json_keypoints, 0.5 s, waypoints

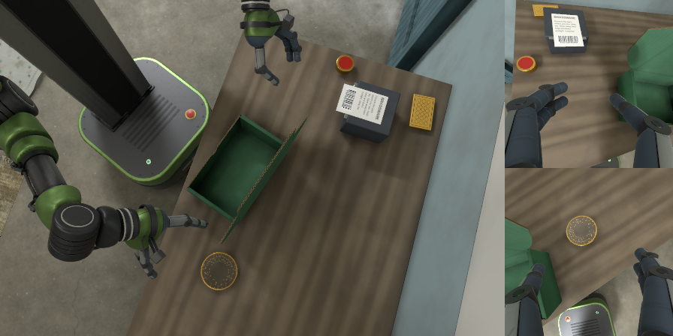R 579 -230 125, 47 -4 -88, -17 -98 -4, 126, tips 0 -75 145, 12 74 147, -12 74 146. L 508 239 149, 65 -6 -76, 8 -99 14, 61, tips 0 40 145, 12 -39 147, -12 -38 147. Base. Camera 710 -117 929, -14 15 -98, 78 63 -1
{"right": {"points": [522.4, -224.9, 230.8, 590.8, -157.7, 128.1, 566.3, -301.6, 121.5], "thumb": [0.0, -75.0, 145.2], "index": [11.5, 73.7, 146.9], "middle": [-11.5, 74.1, 146.5]}, "left": {"points": [430.1, 246.2, 240.1, 510.8, 199.5, 154.4, 504.4, 279.4, 143.1], "thumb": [0.0, 39.6, 145.4], "index": [11.5, -38.8, 146.8], "middle": [-11.5, -38.2, 146.6]}, "base": [0.0, 0.0, 0.000]}

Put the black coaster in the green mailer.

{"right": {"points": [620.0, -247.6, 240.2, 676.5, -183.8, 128.5, 634.8, -323.7, 123.0], "thumb": [0.0, -75.4, 144.9], "index": [11.5, 73.6, 147.0], "middle": [-11.5, 73.6, 147.1]}, "left": {"points": [430.6, 249.3, 240.9, 510.8, 202.5, 154.7, 504.1, 283.1, 143.4], "thumb": [0.0, 39.8, 145.4], "index": [11.5, -38.8, 146.7], "middle": [-11.5, -38.3, 146.5]}}
